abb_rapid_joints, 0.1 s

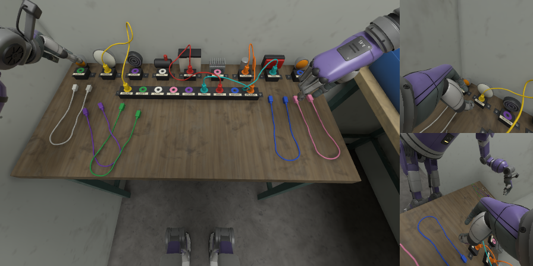R joints 112 73 -87 101 124 -77 -84, 431 -272 166, 9 2 -100, -27 96 -1, 14, tips 15 26 124, 15 68 125, 7 43 74, -10 40 66. L joints 49 59 -16 112 29 -73 92, 575 369 166, 46 -28 -84, -59 -80 -6, 14, tips 15 -26 125, 15 -67 125, 7 -43 74, -10 -40 66. Torso joints 420. Base. Head 0 62. Camera 155 0 482, 47 0 -88, 0 -100 0
T_ROB_R: MoveAbsJ [111.5,72.6,-87.1,100.6,123.6,-76.7,-84.2], vmax, fine, tool0;
T_ROB_R: g_MoveTo 14.2;
T_ROB_R: Set_thumb [15.1,26.4,124.2];
T_ROB_R: Set_index [14.7,67.9,125.0];
T_ROB_R: Set_middle [6.7,43.2,73.9];
T_ROB_R: Set_ring [-10.0,39.8,66.1];
T_ROB_L: MoveAbsJ [49.2,58.9,-16.1,111.9,28.8,-73.3,91.8], vmax, fine, tool0;
T_ROB_L: g_MoveTo 14.1;
T_ROB_L: Set_thumb [15.2,-25.9,124.6];
T_ROB_L: Set_index [15.3,-66.8,124.8];
T_ROB_L: Set_middle [6.7,-43.3,74.0];
T_ROB_L: Set_ring [-10.1,-39.9,66.2];
Set_torso [420.3];
Set_base [0.0,0.0,0.0];
Set_head [0.1,61.9];

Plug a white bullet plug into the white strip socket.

T_ROB_R: MoveAbsJ [111.4,72.5,-87.2,100.6,123.5,-76.6,-84.3], vmax, fine, tool0;
T_ROB_R: g_MoveTo 14.1;
T_ROB_R: Set_thumb [14.9,25.8,124.1];
T_ROB_R: Set_index [15.2,68.5,125.1];
T_ROB_R: Set_middle [6.6,43.6,73.8];
T_ROB_R: Set_ring [-10.0,39.3,65.4];
T_ROB_L: MoveAbsJ [47.7,56.1,-16.9,111.8,20.8,-77.0,101.1], vmax, fine, tool0;
T_ROB_L: Set_thumb [14.9,-25.9,124.6];
T_ROB_L: Set_index [15.2,-67.1,124.9];
T_ROB_L: Set_middle [6.6,-43.5,73.4];
T_ROB_L: Set_ring [-10.1,-39.9,65.6];
Set_base [-0.1,0.0,0.0];
